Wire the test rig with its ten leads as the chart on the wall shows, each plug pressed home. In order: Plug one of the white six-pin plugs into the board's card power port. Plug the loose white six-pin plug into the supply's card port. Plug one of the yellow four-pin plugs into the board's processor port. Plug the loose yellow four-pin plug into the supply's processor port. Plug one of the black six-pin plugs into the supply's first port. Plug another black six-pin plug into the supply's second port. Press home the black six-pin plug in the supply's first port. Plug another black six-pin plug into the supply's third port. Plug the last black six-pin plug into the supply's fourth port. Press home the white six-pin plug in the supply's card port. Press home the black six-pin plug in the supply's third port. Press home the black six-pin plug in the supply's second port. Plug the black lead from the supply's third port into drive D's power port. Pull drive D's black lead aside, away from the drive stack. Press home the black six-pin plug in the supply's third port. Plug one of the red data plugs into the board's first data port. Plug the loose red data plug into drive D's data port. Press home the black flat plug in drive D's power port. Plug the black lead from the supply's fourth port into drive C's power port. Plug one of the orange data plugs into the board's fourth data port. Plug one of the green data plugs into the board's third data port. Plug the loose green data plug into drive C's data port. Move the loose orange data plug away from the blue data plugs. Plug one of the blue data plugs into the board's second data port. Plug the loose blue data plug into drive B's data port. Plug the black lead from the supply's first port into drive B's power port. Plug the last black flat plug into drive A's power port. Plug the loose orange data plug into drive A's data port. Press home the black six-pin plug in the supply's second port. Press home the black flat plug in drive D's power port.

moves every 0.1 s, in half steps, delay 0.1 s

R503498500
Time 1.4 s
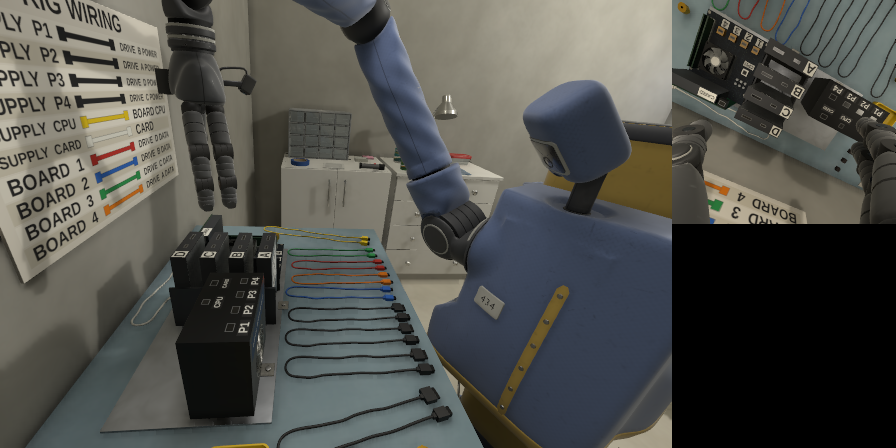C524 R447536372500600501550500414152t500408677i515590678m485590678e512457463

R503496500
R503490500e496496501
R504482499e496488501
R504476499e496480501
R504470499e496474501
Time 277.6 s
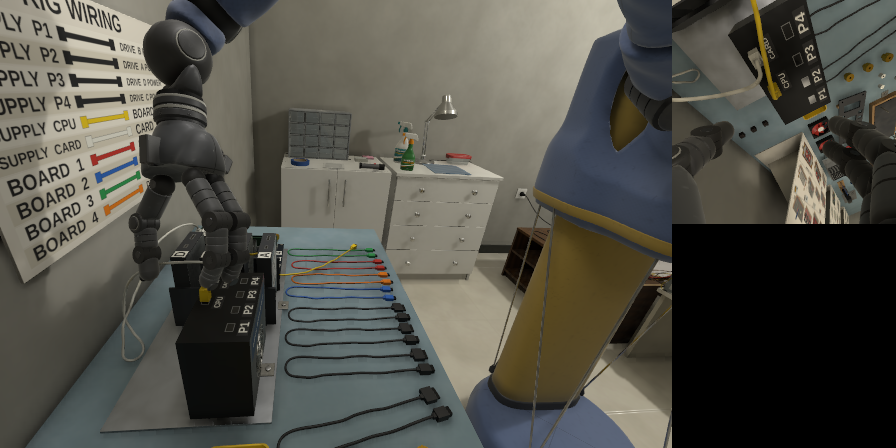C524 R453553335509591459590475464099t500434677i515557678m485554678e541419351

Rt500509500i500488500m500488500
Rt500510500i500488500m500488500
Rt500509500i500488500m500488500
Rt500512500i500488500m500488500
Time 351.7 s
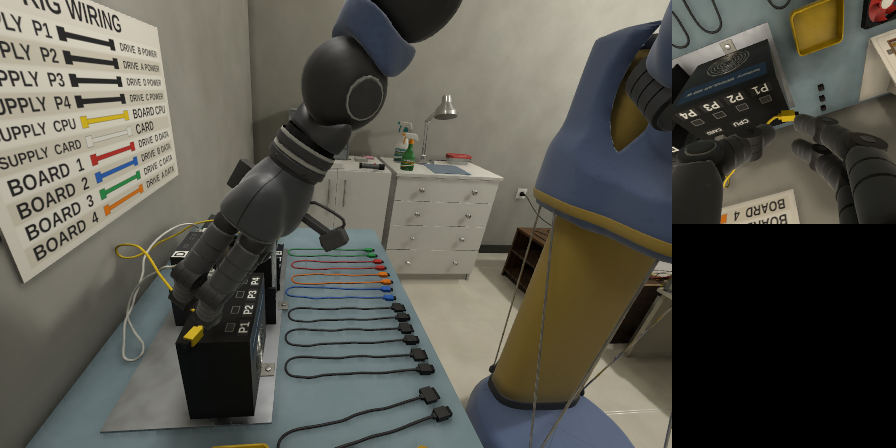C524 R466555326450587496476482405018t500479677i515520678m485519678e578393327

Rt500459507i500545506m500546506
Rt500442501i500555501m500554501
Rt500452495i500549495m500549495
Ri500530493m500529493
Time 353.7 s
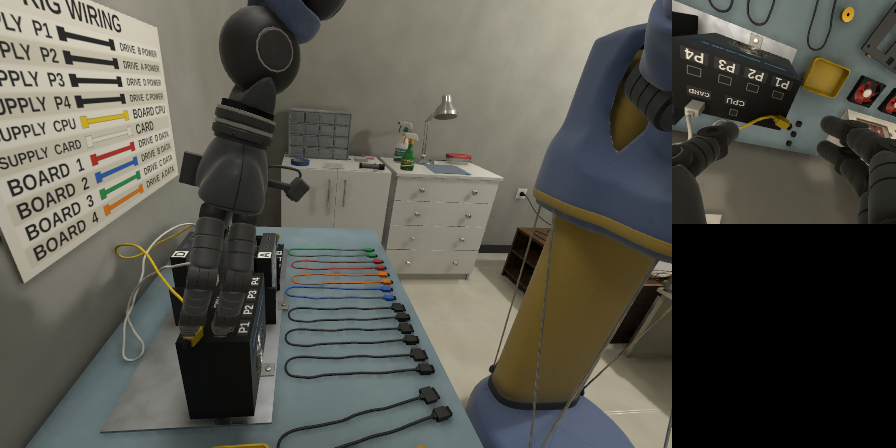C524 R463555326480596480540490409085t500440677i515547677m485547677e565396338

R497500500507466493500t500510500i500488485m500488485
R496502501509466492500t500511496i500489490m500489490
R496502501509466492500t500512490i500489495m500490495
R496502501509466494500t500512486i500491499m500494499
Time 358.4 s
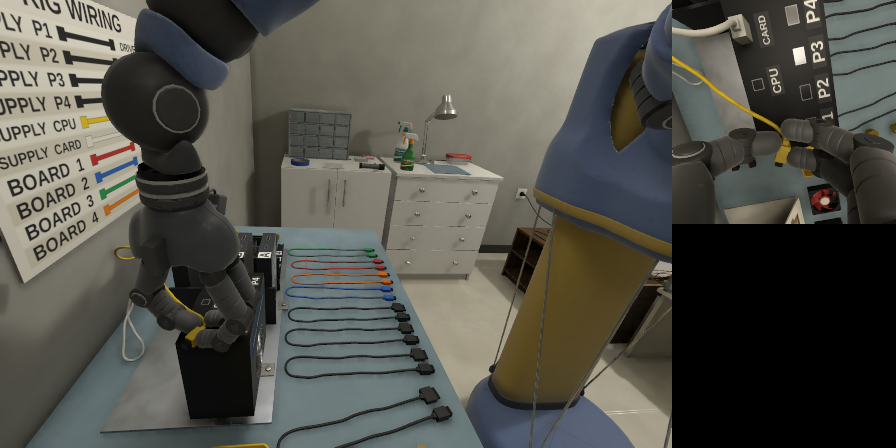C524 R460570326501600505598500483001t500486658i515506659m485513660e559426317

R503476506
R503468509
R504462510
R506462511
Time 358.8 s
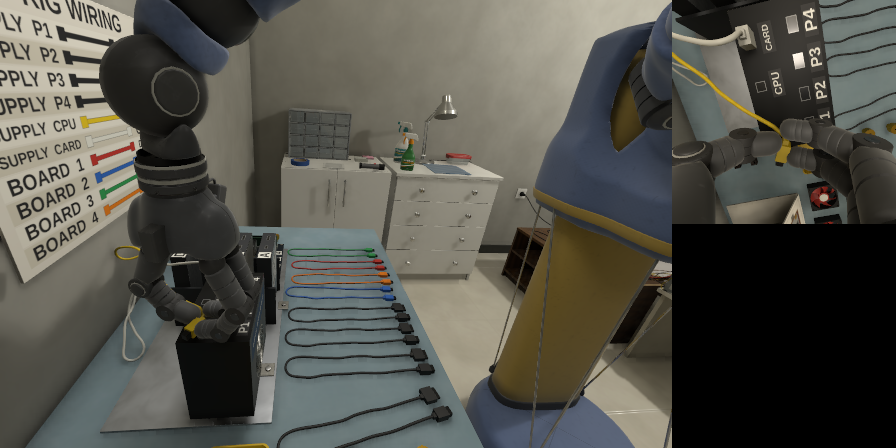C524 R460566327501600505598500483000t500486658i515505659m485513660e560423318

R503476509
hold
R501498501
hold
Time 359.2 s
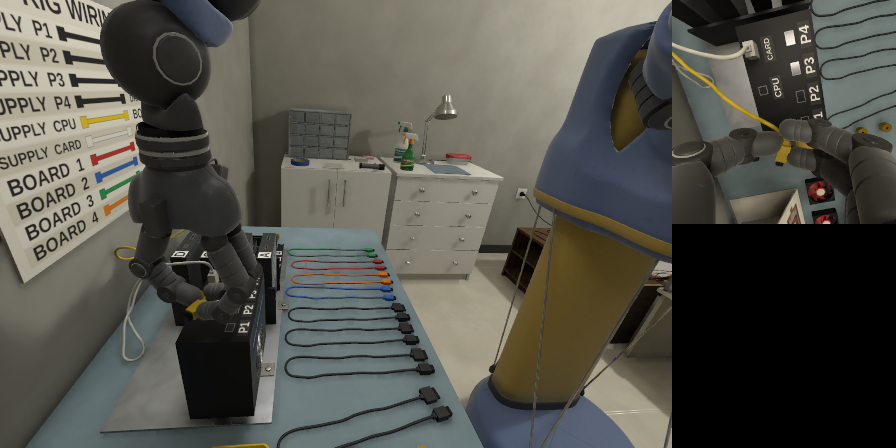C524 R461562328501600505598500483000t500486658i515505658m485513661e561421318

hold
hold
R503490506513494496500
R501486510526488492500
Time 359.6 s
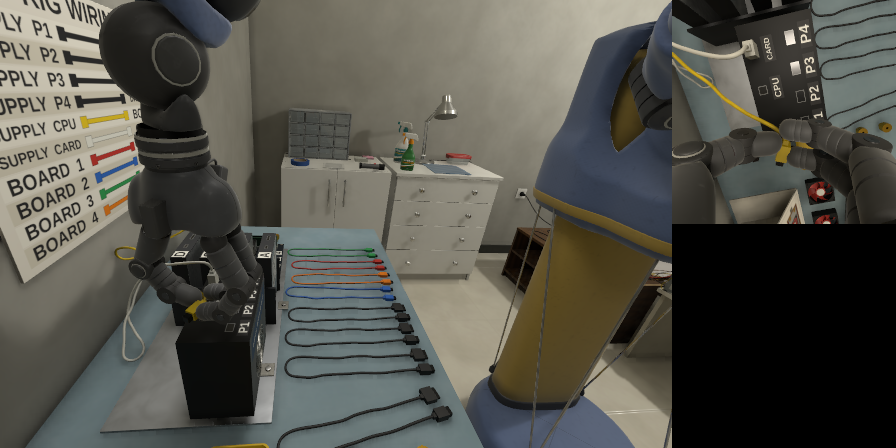C524 R461562328501600506599500483000t500486658i515505658m485513661e561420318

R501486510531486492500
R501488510533486493500
R501486510533486493500
R503486511533486493500
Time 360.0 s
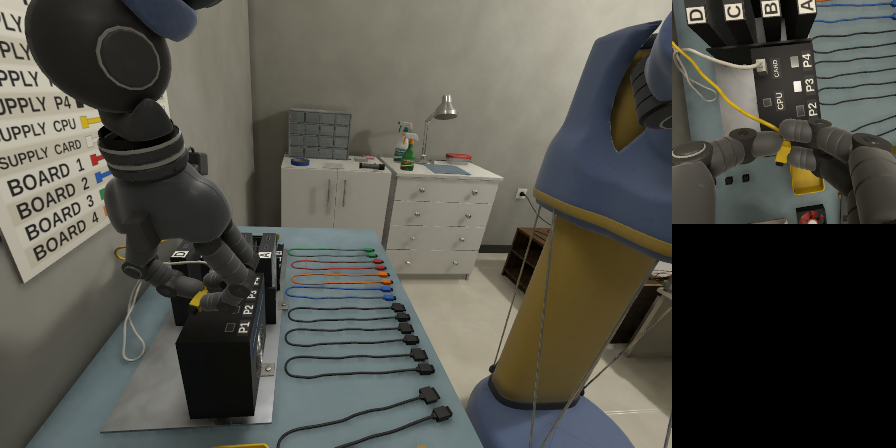C524 R461559330505595529600497493000t500486658i515505658m485513661e564428310

R504486513533486496500
R503488511533486496500
R501488510534486498500
R501492513535488496500
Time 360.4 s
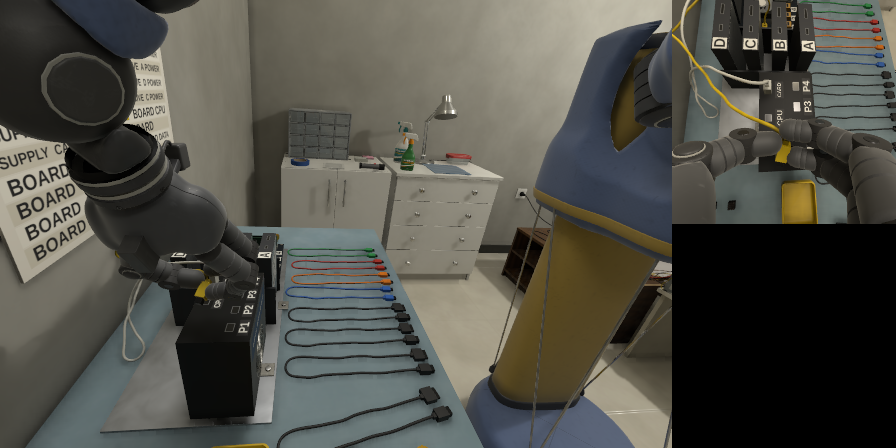C524 R461557333504586552600494502000t500486658i515505658m485513661e568439301

R500492511534488498500
R500494511534490498500
R500494511535490499500
R498496513537492500500
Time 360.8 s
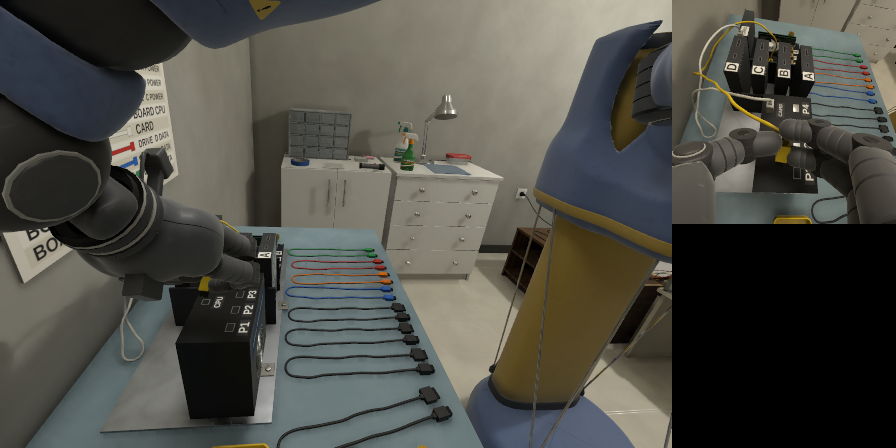C524 R460555336501570572599490508000t500486658i515505658m485513661e573454291

R498498510537494500500
R497500511535494499500
R496502513535494499500
R497504514535496499500
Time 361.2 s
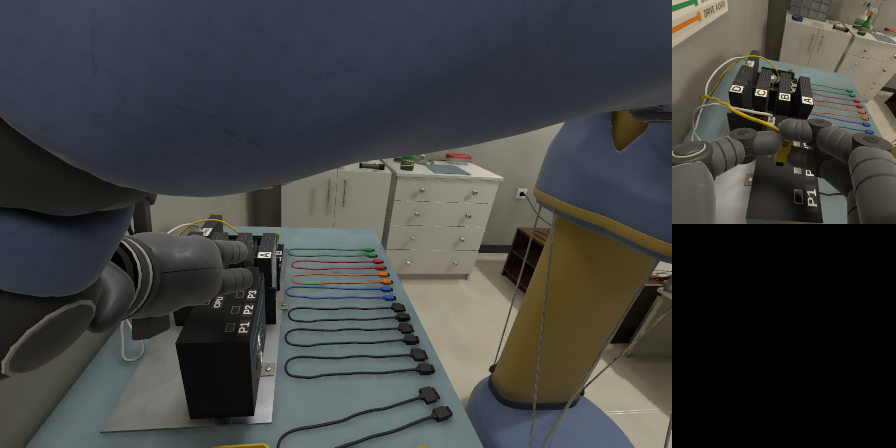C524 R459555338497548588599487511000t500486658i515505658m485513661e577472285

R496504513537496500500
R496504513538496499500
R496508513537496498500
R493512513534498498500
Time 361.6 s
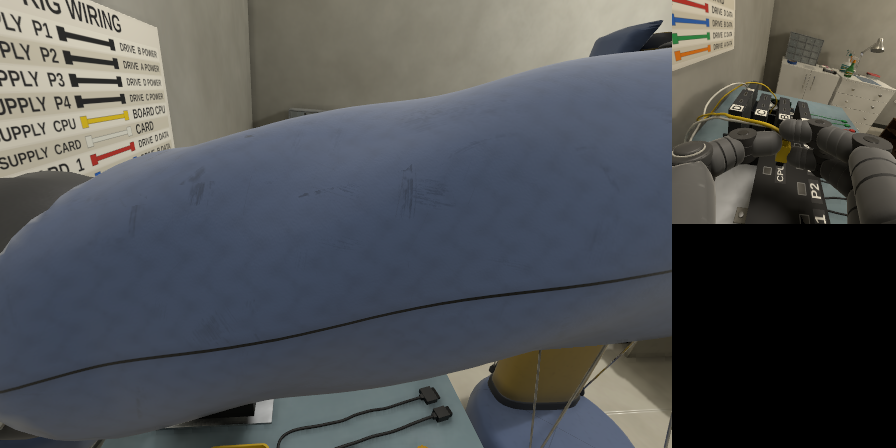C524 R458556340495523597598483509000t500486658i515505658m485513661e578491284

R491522511525498500500
R491528508516498502500
R496518504508498500500
hold
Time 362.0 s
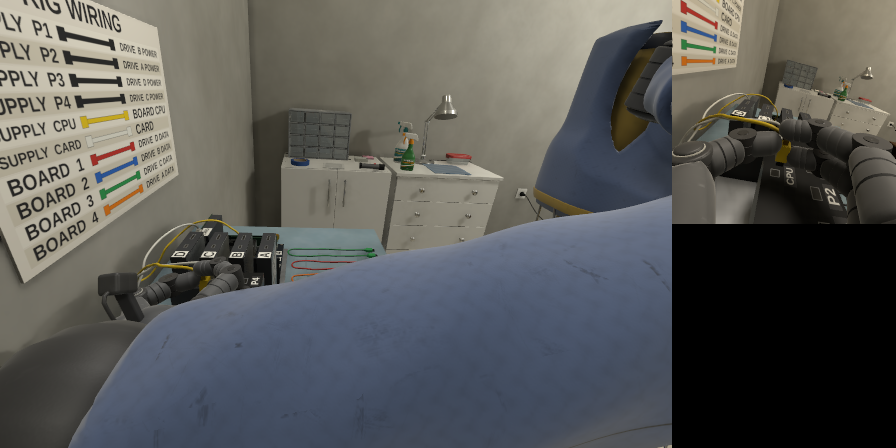C524 R455561342494506600598482507000t500486658i515505658m485513661e576506287

hold
hold
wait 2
R501498504
R501498504
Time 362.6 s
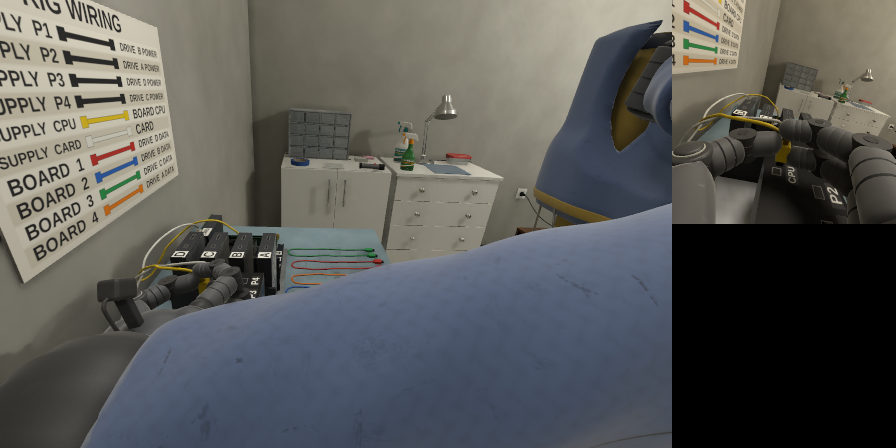C524 R455561342493506600598481508000t500486658i515505658m485513661e576508288

hold
hold
R503504500503496503500
R504512499507494504500
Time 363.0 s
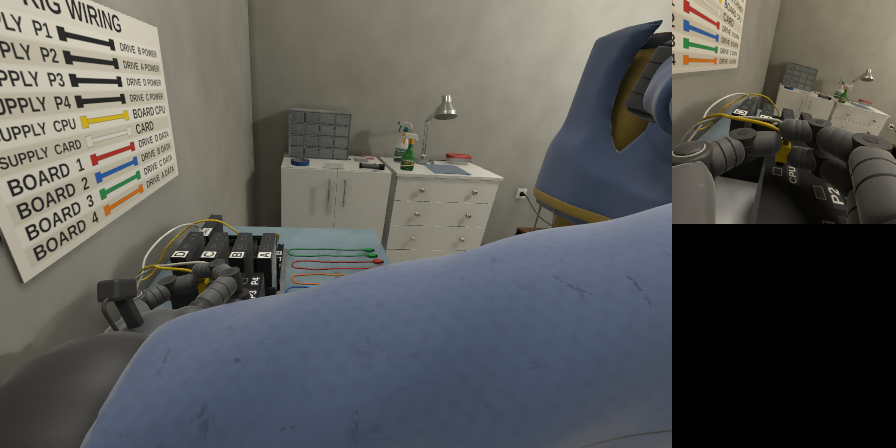C524 R455562342493506600598482508000t500486658i515505658m485513661e576508288

R504510499
R501504501501498501500
R501502504
R503502503
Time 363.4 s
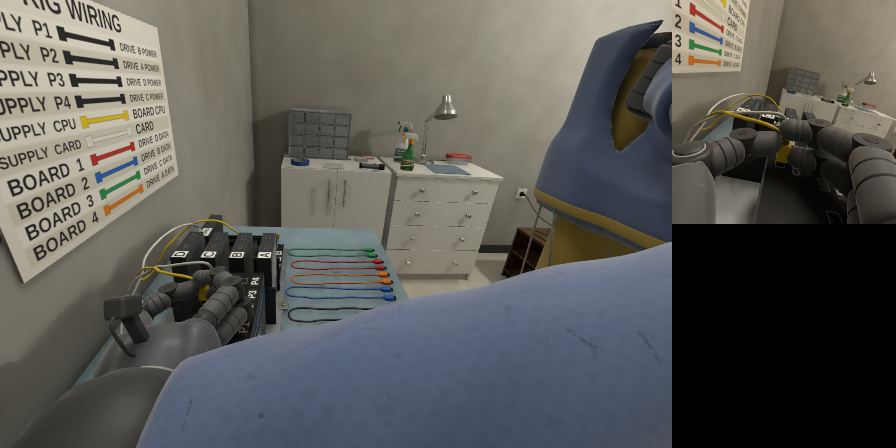C524 R455564341490502599598483510000t500487658i515505658m485513661e578513288

R503504503
hold
R501504501
hold
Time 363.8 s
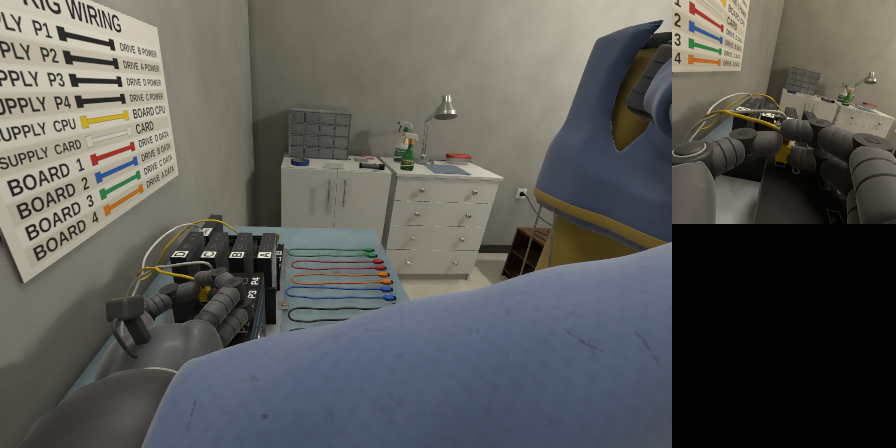C524 R455564341490502599598483510000t500487658i515506659m485513660e577513288

hold
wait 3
R503504503
hold
R503504503
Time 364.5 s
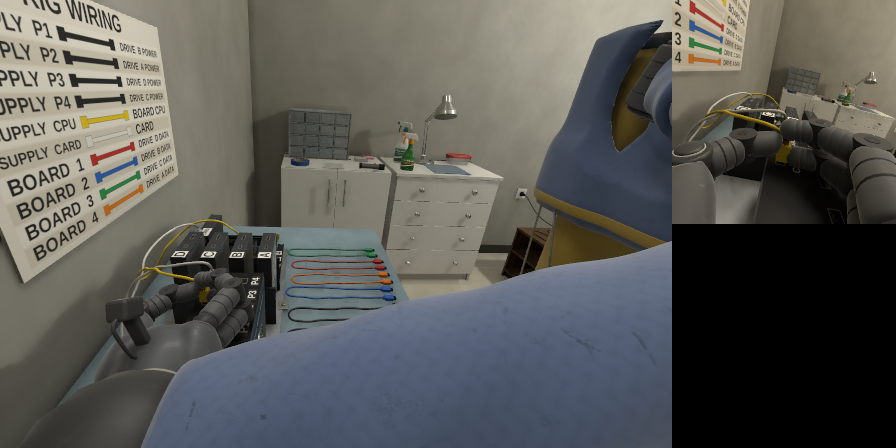C524 R455565341490503599598483510000t500487658i515506659m485513660e577513288

hold
R501504501
hold
hold
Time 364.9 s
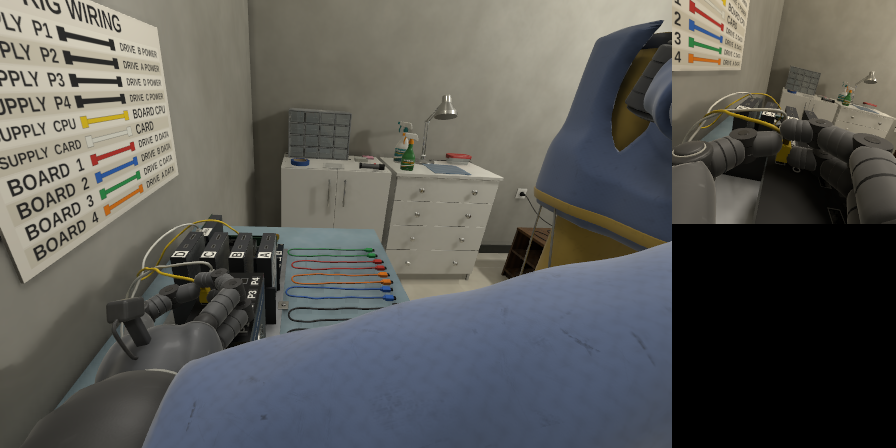C524 R455565341490503599598483510000t500487658i515506659m485513660e577513288

R503506503
hold
R503508503
R501508504
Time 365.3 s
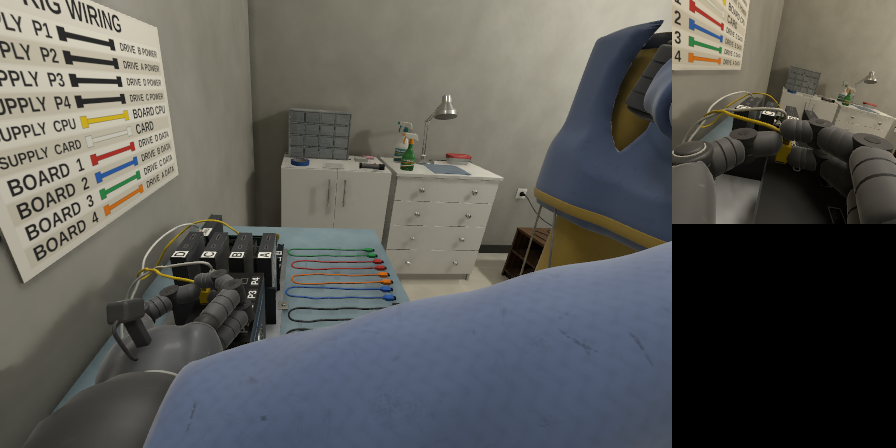C524 R455565341490503599598483510000t500487658i515505659m485513660e577513288

hold
R503506503
hold
hold
R501502501
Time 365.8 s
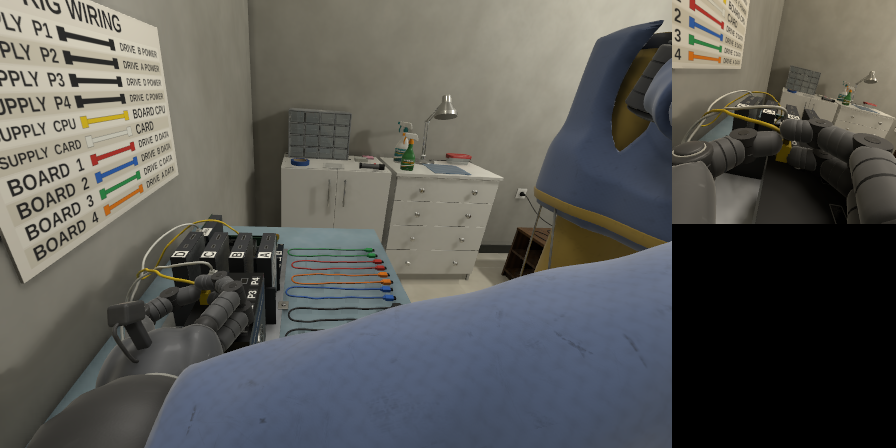C524 R455566341490503599598483510000t500487658i515506659m485513660e577513288

R503498503
R503496503
hold
hold
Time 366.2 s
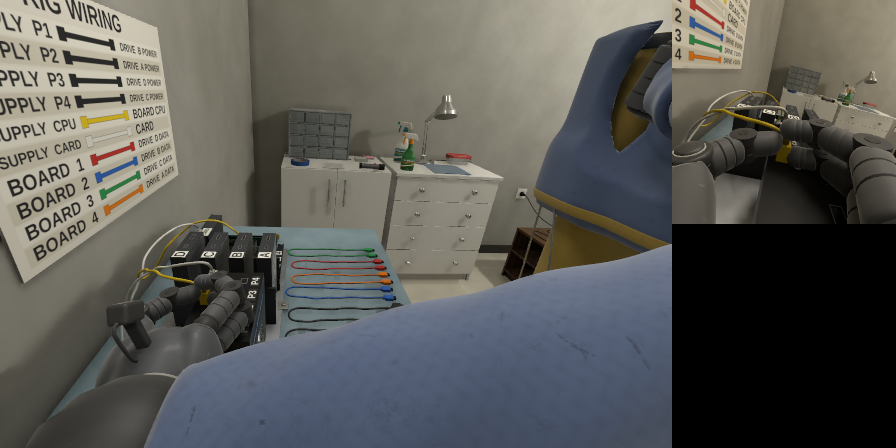C524 R455566341490503599598483510000t500487658i515506659m485513660e577513288

Rt500510493i500495496m500489494
Rt500501497i500505499m500498497
Rt500490501i500516501m500508499
Rt500486503i500518502m500512500
Rt500487502i500516502m500512501
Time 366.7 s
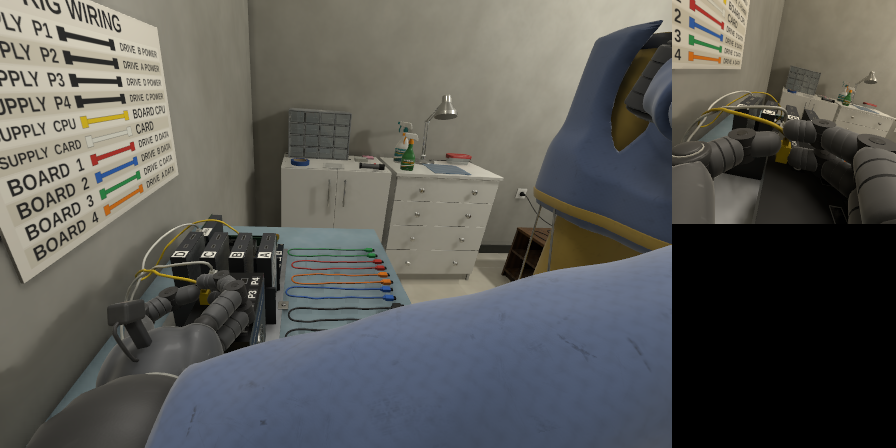C524 R455566341490503599598483510006t500484657i515511658m485515659e577513288

Rt500494500i500508501m500510501
Rt500499499i500502500m500503500
Rm500499500
hold
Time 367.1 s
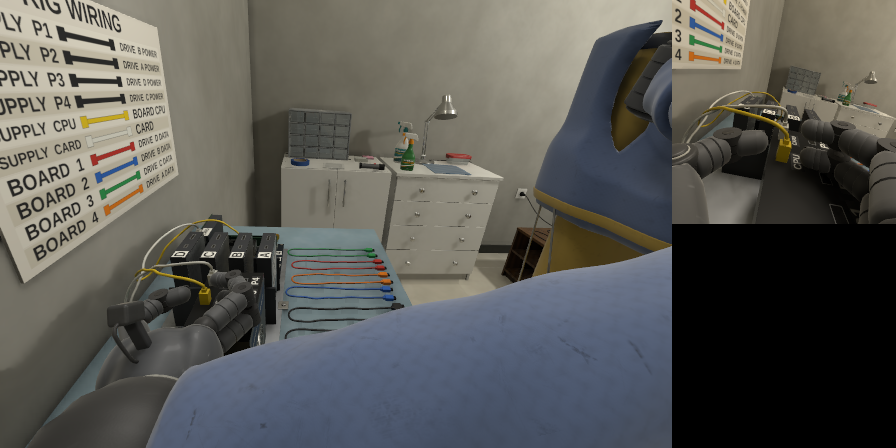C524 R455566341490503599598483510031t500473659i515526660m485527660e578514288

hold
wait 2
R503496497
R503494486
R505486473
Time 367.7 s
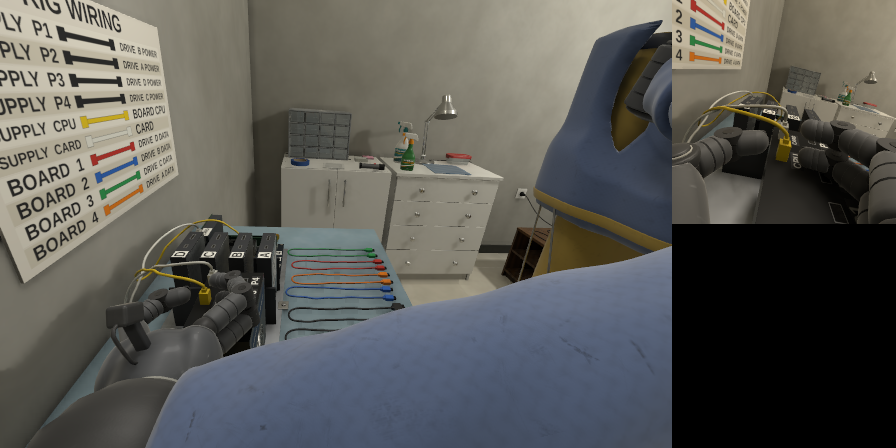C524 R455566340490503599598483510030t500473659i515525660m485525660e577513288

R507478468
R508464465
R508448459
R506452466
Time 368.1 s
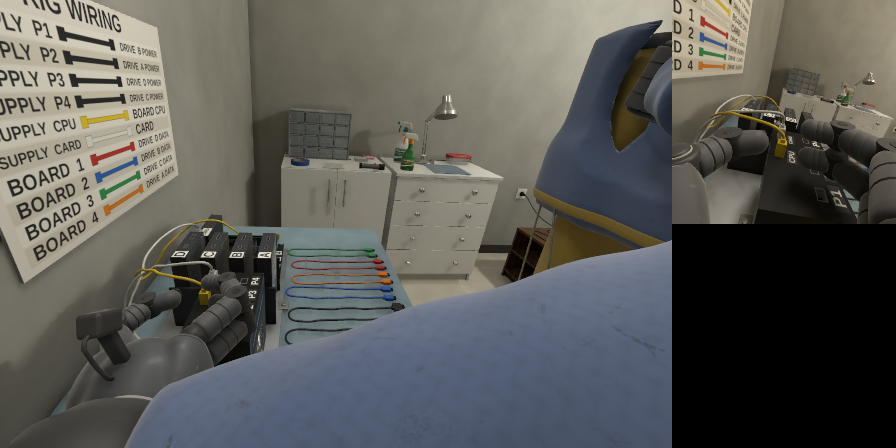C524 R456560332490503599598483510030t500473659i515525660m485525660e578509287

R506474486
hold
R501498504
hold
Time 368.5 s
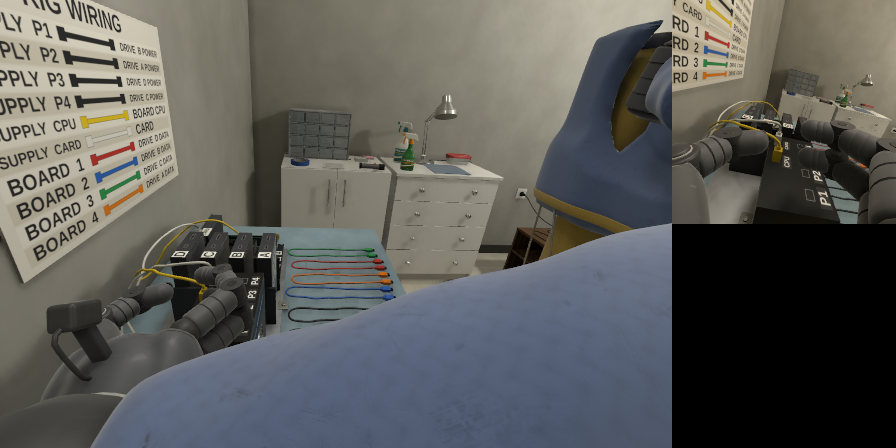C524 R456556329490503599598483510030t500473659i515525660m485525660e578505285

B496500500
B486500500
B472500501
B458500501
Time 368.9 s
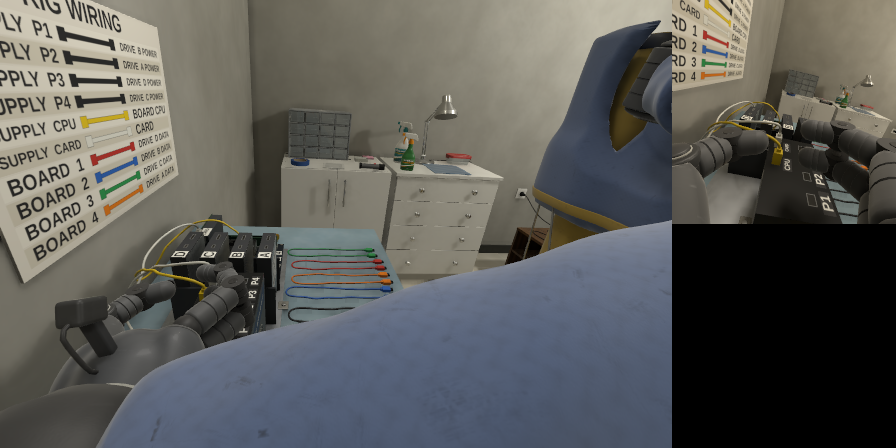C524 R456556332490502599598483510030t500473659i515525660m485525660e578505288

B448500501
B444500501
B444500501
B449500500
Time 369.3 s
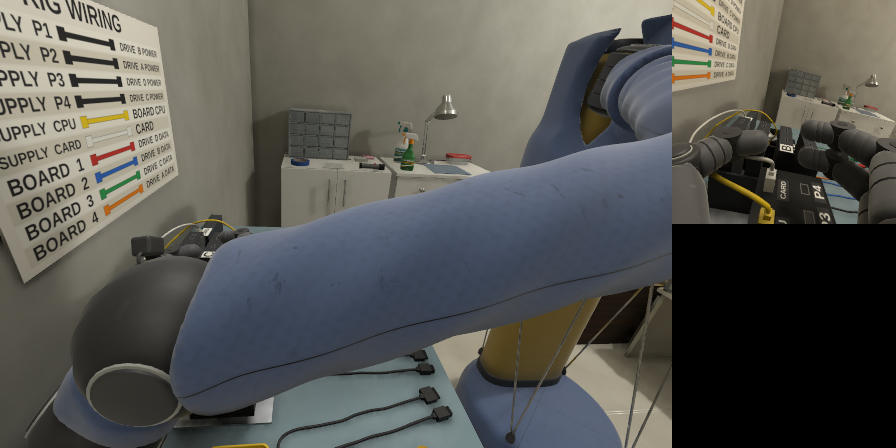C524 R455555355490503599598483510030t500473659i515525660m485525660e578505308

B458500500
B471500500
B486500500
hold
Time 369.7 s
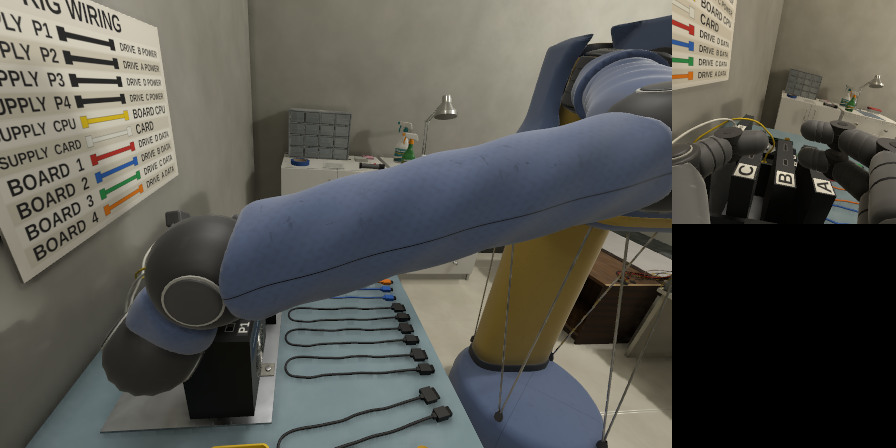C524 R454556370490503599598483511030t500473659i515525660m485525660e576505326

hold
R501496504
hold
hold
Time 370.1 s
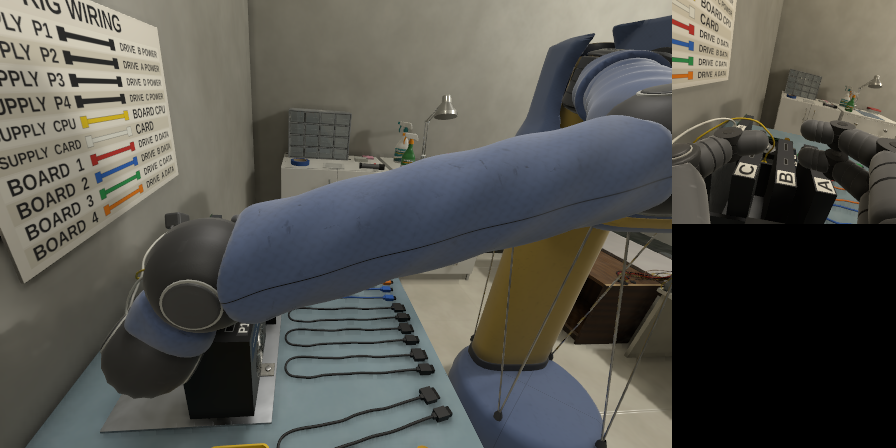C524 R454556370490502599598483510030t500473659i515525660m485525660e576505327

hold
hold
R528492492492490500500
R555486485483480500500t500501500i500499500m500499500
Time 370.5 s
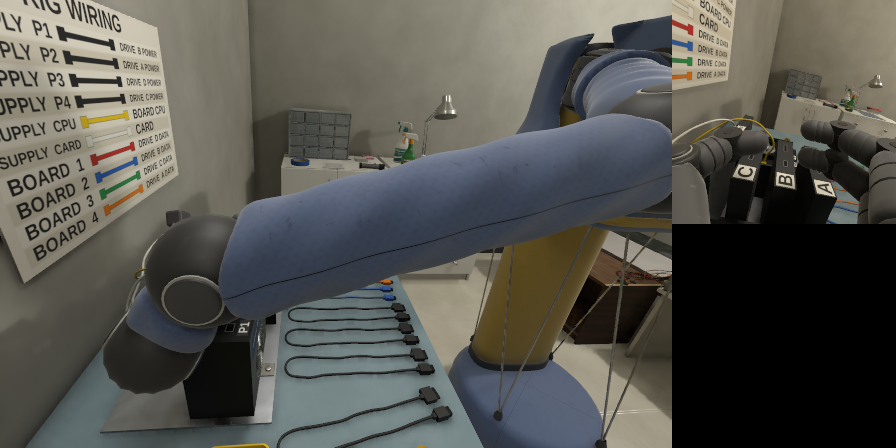C524 R454556370489503599598483511030t500473659i515525660m485525660e576505327

R574480475479476498500
R575482477477474497500e628530451
R572484477476472495500
R574486475476472493500
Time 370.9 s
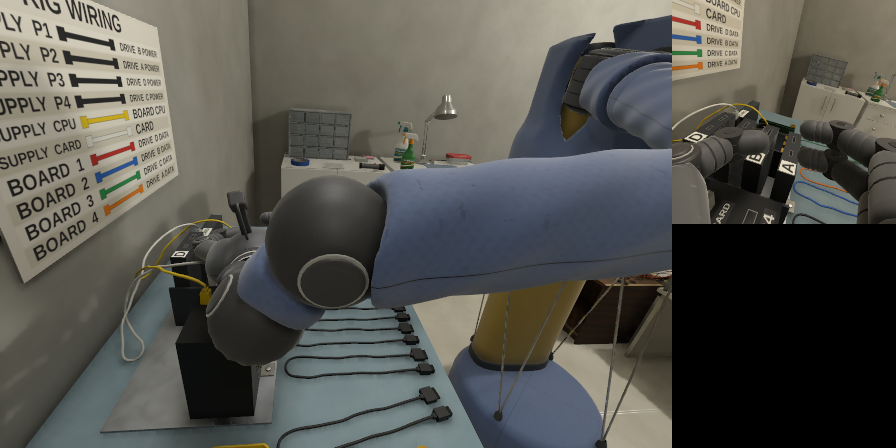C524 R469553365471519594594485532028t500474659i515525660m485525660e604509314

R575484474476474493500
R578482474477474491500
R577480475479472490500
R577482475478472488500
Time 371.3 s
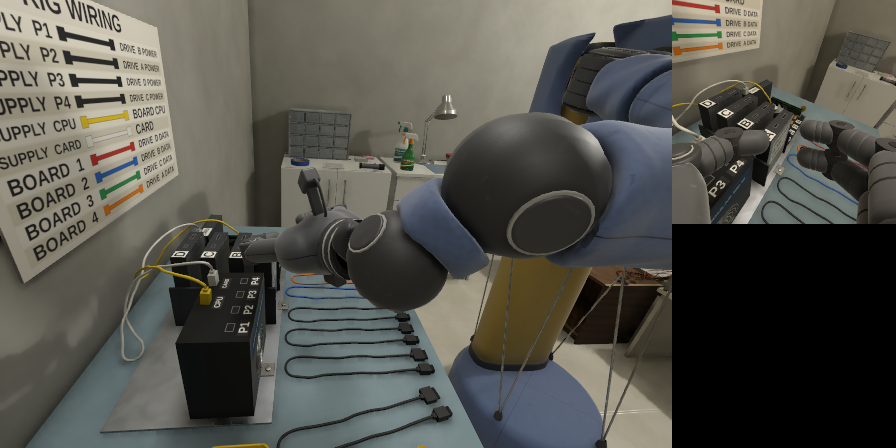C524 R484551359455537581584487553028t500474659i515524660m485525660e634512308

R575484477479472487500
R574488478480474486500
R570494480482474484500
R565506481480474483500
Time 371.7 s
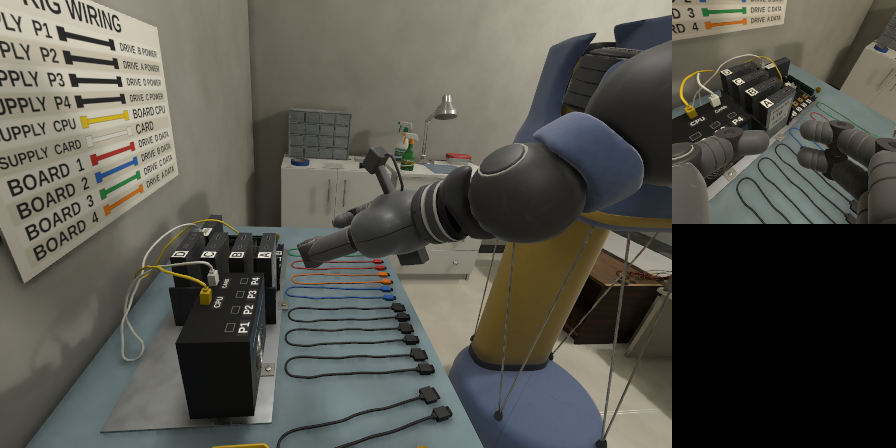C524 R500549353444553563569489571028t500474659i515524660m485525660e657509306

R561516482482472481500
R557526484483472483500e545468501
R553536485485474481500e531472500
R551540486485474479500
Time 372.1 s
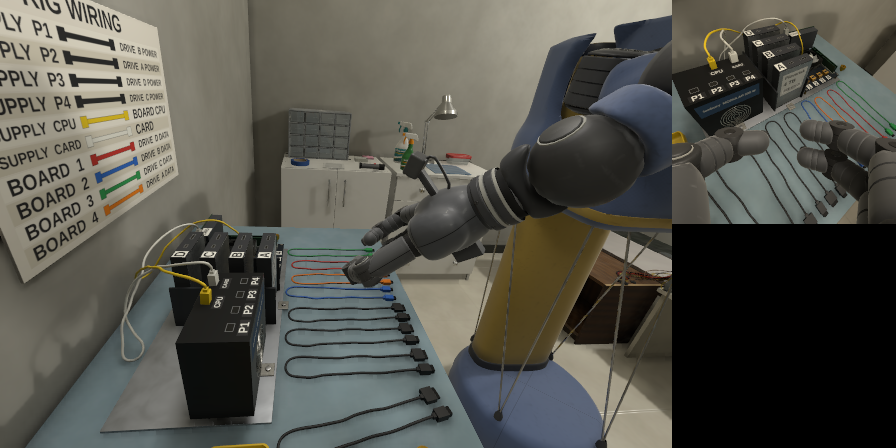C524 R512555348440568543551491585028t500474659i515524660m485525660e672502306

R548540486486472477500
R548540486486472477500
R548542486489472477500
R548542486489472477500
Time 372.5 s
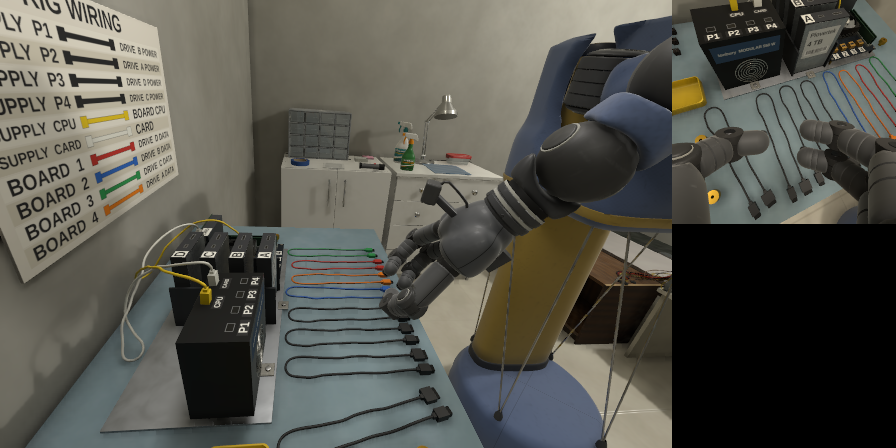C524 R522565344445580524531493595028t500474659i515524660m485525660e677497306

R548542486490472476500
R548540486492472474500
R547540488493472473500
R545542486495472474500
